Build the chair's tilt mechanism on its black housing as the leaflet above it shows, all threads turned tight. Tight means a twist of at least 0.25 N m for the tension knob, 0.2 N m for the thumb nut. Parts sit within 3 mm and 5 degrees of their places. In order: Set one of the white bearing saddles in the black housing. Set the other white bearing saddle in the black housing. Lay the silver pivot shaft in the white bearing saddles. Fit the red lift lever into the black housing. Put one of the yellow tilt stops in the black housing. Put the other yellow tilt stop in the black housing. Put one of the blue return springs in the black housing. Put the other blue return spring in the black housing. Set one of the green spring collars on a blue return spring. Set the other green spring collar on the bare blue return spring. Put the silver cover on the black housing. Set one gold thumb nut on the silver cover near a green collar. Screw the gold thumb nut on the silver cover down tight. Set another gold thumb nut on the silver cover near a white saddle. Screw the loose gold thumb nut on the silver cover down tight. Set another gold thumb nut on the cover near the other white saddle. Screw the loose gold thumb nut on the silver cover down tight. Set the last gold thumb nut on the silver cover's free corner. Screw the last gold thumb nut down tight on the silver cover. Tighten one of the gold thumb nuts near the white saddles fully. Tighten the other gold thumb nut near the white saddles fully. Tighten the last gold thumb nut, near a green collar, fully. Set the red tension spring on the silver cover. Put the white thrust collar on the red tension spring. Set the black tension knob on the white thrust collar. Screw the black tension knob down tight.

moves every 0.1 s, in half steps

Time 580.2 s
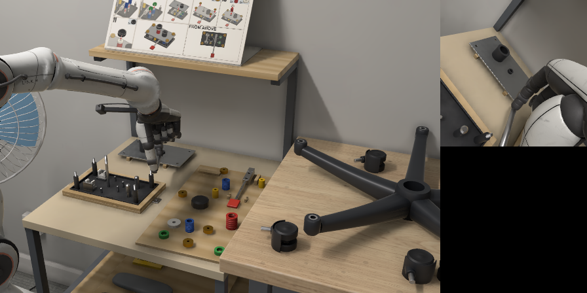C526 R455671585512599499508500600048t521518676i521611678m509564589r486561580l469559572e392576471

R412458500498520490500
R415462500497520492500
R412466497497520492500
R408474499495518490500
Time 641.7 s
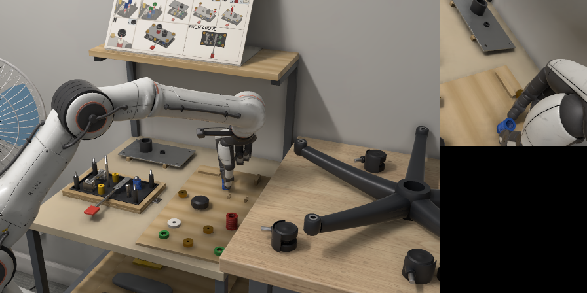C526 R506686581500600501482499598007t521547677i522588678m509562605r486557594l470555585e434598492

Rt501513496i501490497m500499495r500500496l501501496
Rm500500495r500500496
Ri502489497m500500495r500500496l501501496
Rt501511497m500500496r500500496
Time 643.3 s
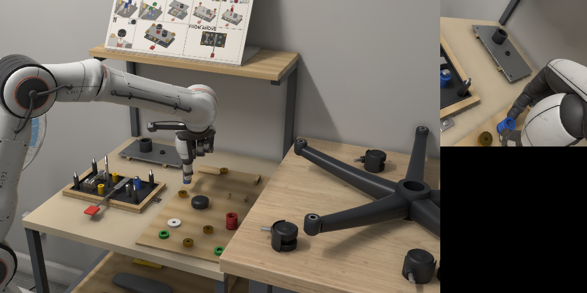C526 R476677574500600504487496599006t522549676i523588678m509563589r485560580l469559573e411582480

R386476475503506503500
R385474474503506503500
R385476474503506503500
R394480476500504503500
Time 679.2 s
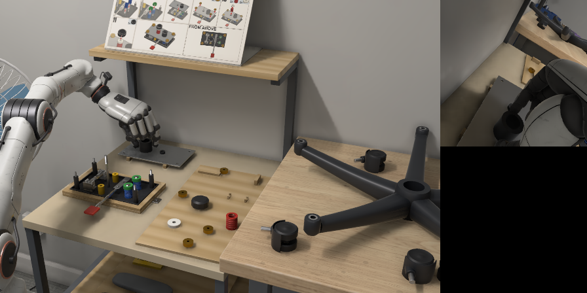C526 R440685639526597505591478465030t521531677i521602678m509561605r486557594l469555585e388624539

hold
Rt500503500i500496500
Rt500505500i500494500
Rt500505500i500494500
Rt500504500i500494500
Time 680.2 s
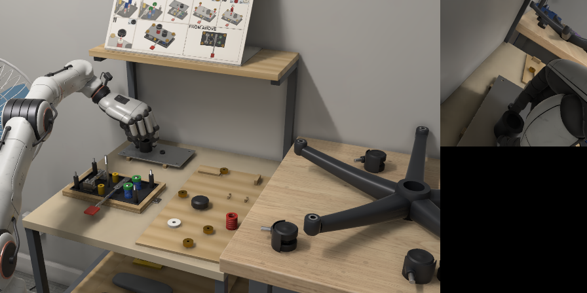C526 R440685639525597505591478465019t522538676i522595678m509562600r486557590l470556581e388624539

Rt503533489i505466488m500500496r500500496l501501497
Rm500500496r500500496l501501497
Rm500500496r500501496l500501497
Rm500500496r499501496l500501497
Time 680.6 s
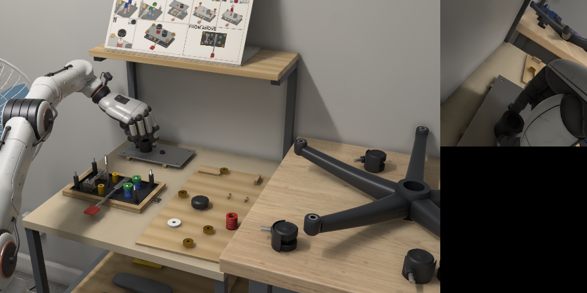C526 R440685639525597505591478465019t522538676i522595678m509562595r486558585l470558576e388624539

Rm500500496r499501496l500501497
Rm500501496r499501496l500501497
R501496496
R501494496m500502498r500502498l500501498
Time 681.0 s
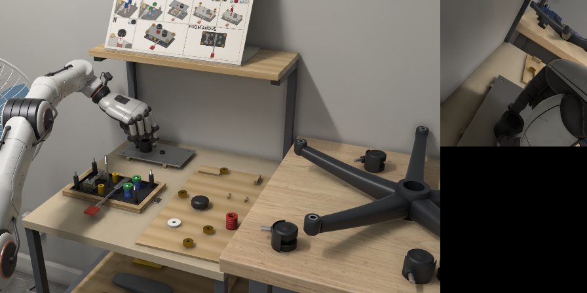C526 R440685638525597505591478465020t522538676i522595678m509563590r486559581l469559573e388624539

hold
hold
R501488496r499502499
R501480496
R500474497
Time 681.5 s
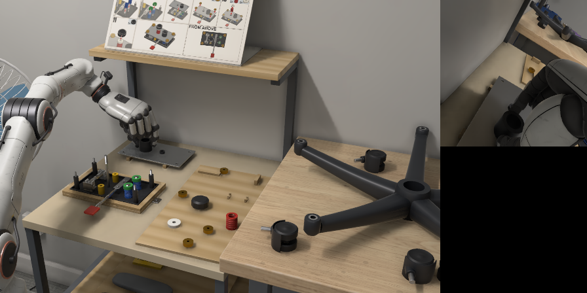C526 R440684638525597505591478465021t522538676i522595678m509564589r485561579l469560572e388623539

R500474497
R500482497
R500484497
hold
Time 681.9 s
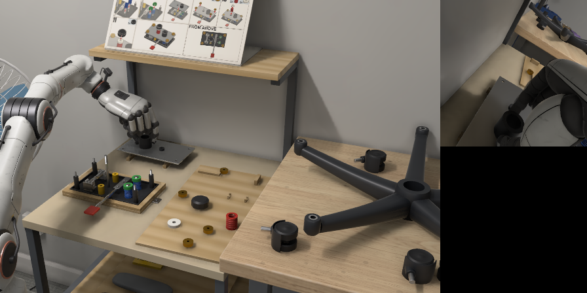C526 R440681638525597505591479464021t522538676i522595678m509564589r485561579l469560572e388623539

R501488496500500497500
hold
R499488492498494496500
R496484483498488496500
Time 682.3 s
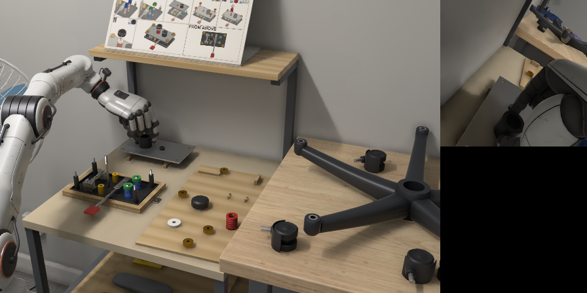C526 R440681638526597505592477467021t522538676i522595678m509564589r485561579l469560572e388621538

R493474475500480497500
R492468469501472498500
R492464461501466498500
R492464458498464499500
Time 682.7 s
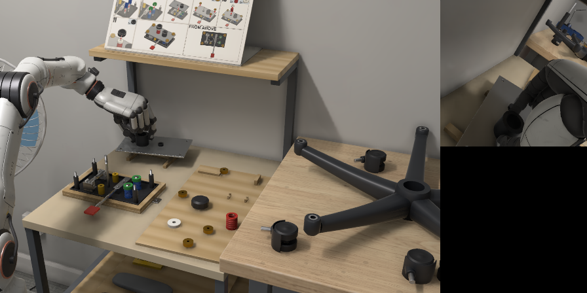C526 R438676632524596511597477488021t522538676i522595678m509564589r485561579l469560572e387602524

R492464458498464499500
R493466459500464500500
R493464459501462498500
R495464461500462497500
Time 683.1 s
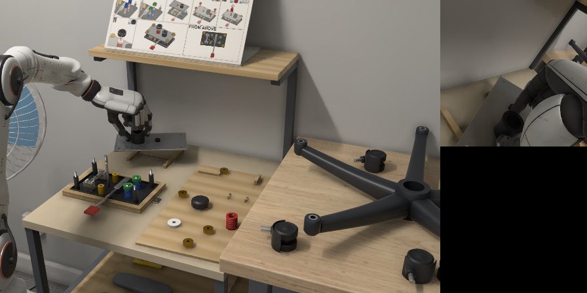C526 R437670624520597517596477517021t522538676i522595678m509564589r485561579l469560572e387587505

R495466461500464497500
R497468460500464500500
R497468460500464500500
R499466462501464498500
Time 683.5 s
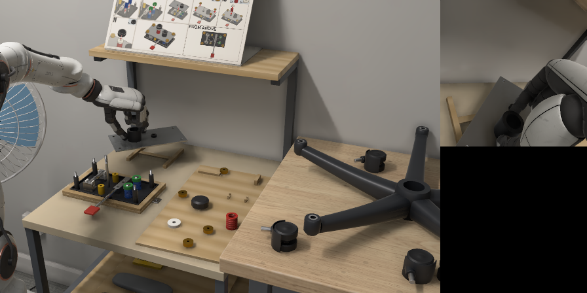C526 R435665616514597521588478543021t522538676i522595678m509564589r485561579l469560572e387579487

R498468463501464498500
R500470463501464498500
R500474463501462498500
R502476464503462500500
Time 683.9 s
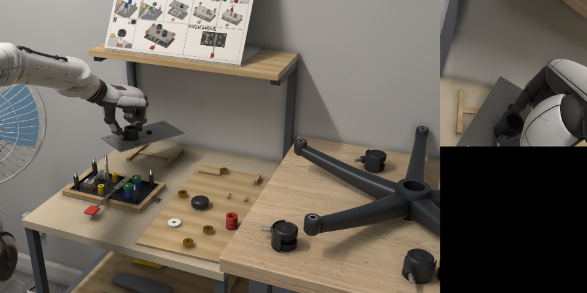C526 R435660609508597524572477566021t522538676i522595678m509564589r485561579l469560572e387576472

R501478469502468501500
R501478474500472500500
R501480477501474498500
R502482480503478500500
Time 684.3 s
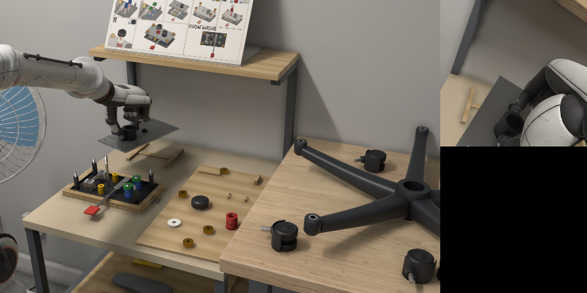C526 R435658603503597525556478580021t522538676i522595678m509564589r485561579l469560572e386575464

R502484480503478500500
R503484481503478500500
R503486481503480500500
R502488480502478501500
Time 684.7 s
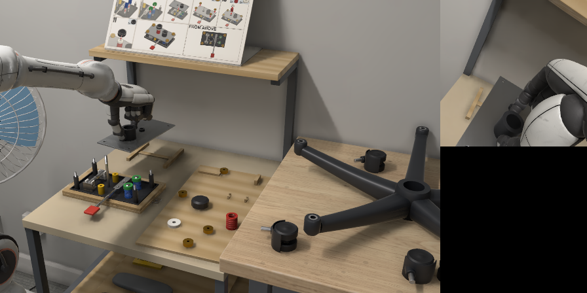C526 R435656600499597525543478587020t522538676i521595678m509564589r485561579l469560572e385575461

R500486482502478501500t501533489
R502484483503476500500
R503486479503472500500
R503488476503468500500
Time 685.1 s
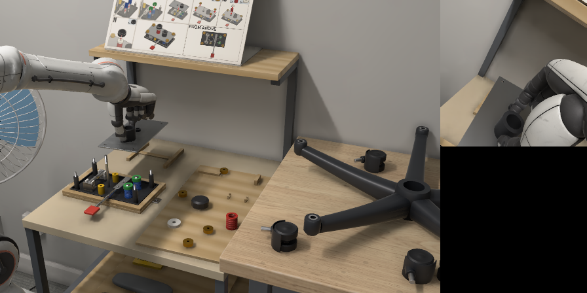C526 R436655596494597525526478594020t521538676i521595678m509564589r485561579l469560572e385575461

R503486476503466500500
R503486476503464500500
R504488474502462501500
R504490474502460501500
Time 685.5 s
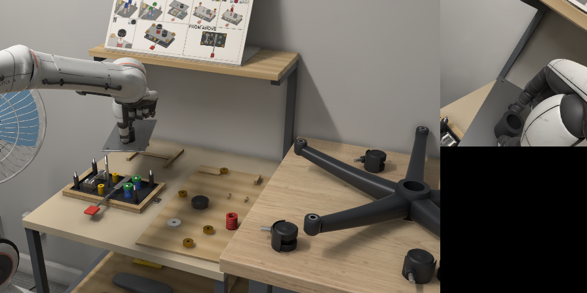C526 R436654591488597522499477597020t521538676i522595678m509564589r485561579l469560572e387575464

R503492476502460501500
R503494476500462503500
R504496477500462503500
R503496479500462503500
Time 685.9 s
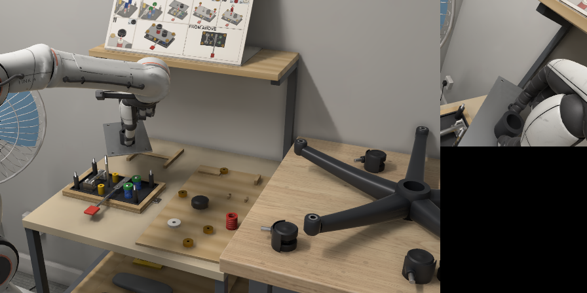C526 R437654586483597518471477593020t521538676i522595678m509564589r485561579l469560572e393576470

R502496480500462503500
R502498480500462503500
R502498480499462504500
R502498480499462504500
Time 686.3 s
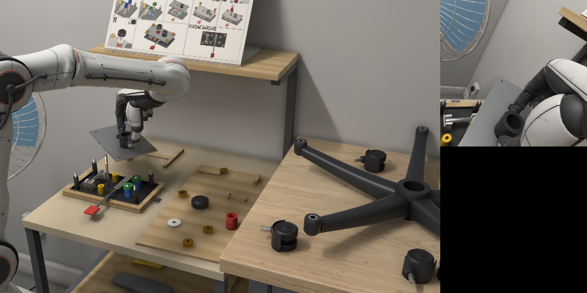C526 R437654582478597512446477581020t521538676i522595678m509564589r485561579l469560572e401578477

R500500482499462504500
R499500483499462504500
R499500483497462503500
R499500483499462502500
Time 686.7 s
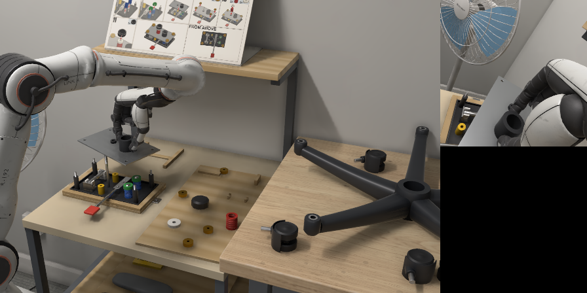C526 R438656578476597505426478563020t521538676i522595678m509564589r485561579l469560572e409582484

R498502485499462504500
R496502486499464504500
R496502489497468503500t504533489
R496498489497472503500
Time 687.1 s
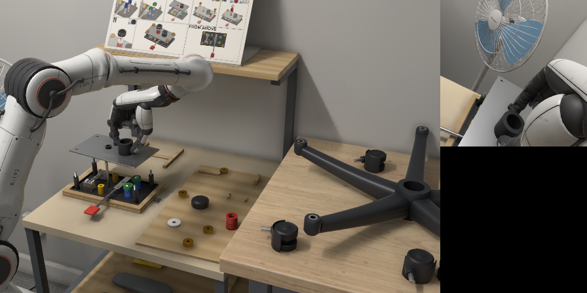C526 R438657576475597499412478542020t521538676i522595678m509564589r485561579l469560572e414586491

R495498490496478505500
R495498493497486503500
R495498496497492503500
R498494496
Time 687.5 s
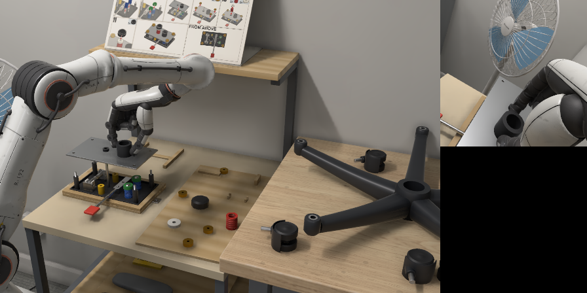C526 R437657574475597496408478534020t522538676i522595678m509564589r485561579l469560572e416589494

R500494497
hold
R498494499502500504500
hold
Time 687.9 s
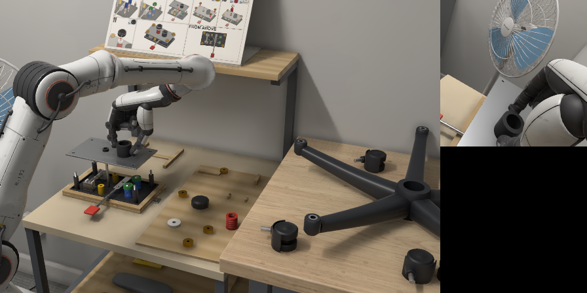C526 R437658574474596496409477534020t522538676i522595678m509564589r485561579l469560572e417589495

R500494497
R498496496
R498500496
R497500497502502504500
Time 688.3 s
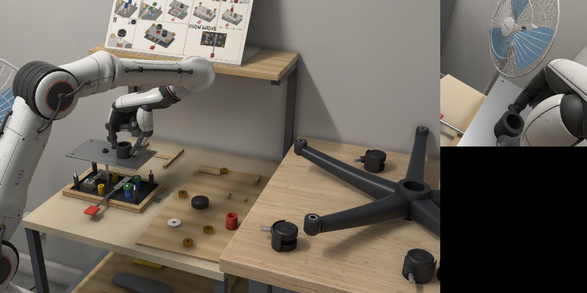C526 R437659574474596496409477534021t522538676i522595678m509564589r485561579l469560572e417589495

R497500497
R500502497
R500504497
R500506497
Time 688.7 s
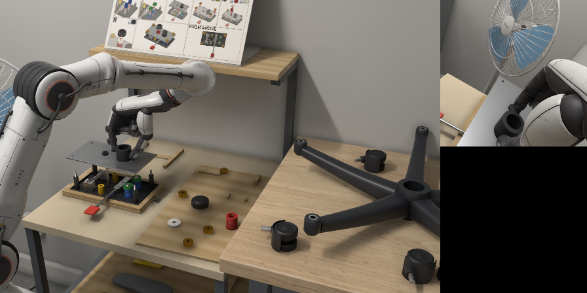C526 R437661574473596496409476534020t522538676i522595678m509564589r485561579l469560572e417589495

R498504499
R498504499
R500504497
R501504498
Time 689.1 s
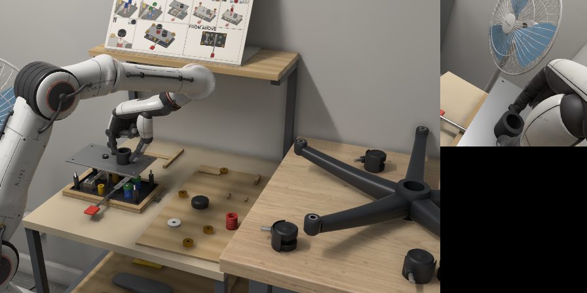C526 R436663574473596496409476534020t522538676i522595678m509564589r485561579l469560572e417589495

R501504498
R498504499
R498504499
R498502499
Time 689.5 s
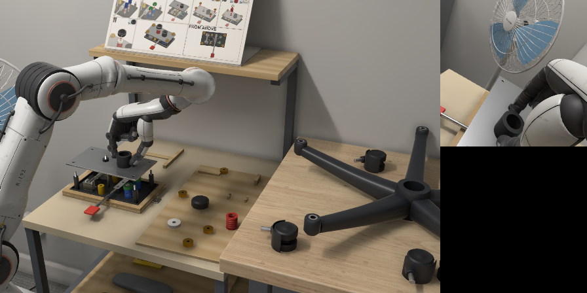C526 R436666574473596496409476534021t522538676i522595678m509564589r485561579l469560572e418590495

R500504497
R500504497
R500504497
R501504498
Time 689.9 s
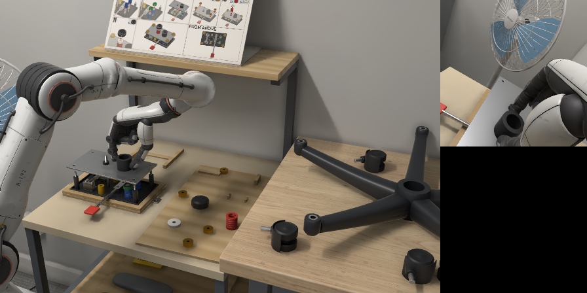C526 R436668574473596496409476534020t522538676i522595678m509564589r485561579l469560572e418590496

R501504498
R500504497
R498502499
hold
